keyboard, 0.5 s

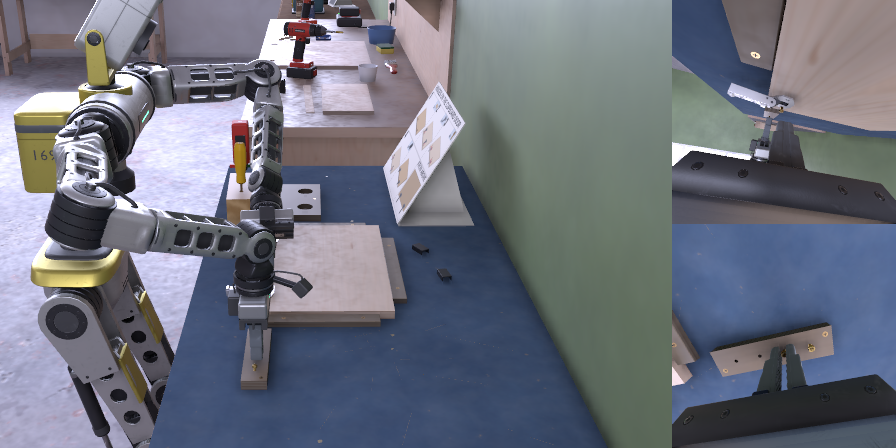R -130 762 1204, 0 100 0, 2 0 -100, 8. L -130 730 1485, 9 51 -85, 99 0 11, 0. Base. Camera 1647, 0 40 92, 100 -1 0

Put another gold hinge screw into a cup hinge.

R> r14 w1 x8 L> a1 r77 w36 i5 e7 l3 z15
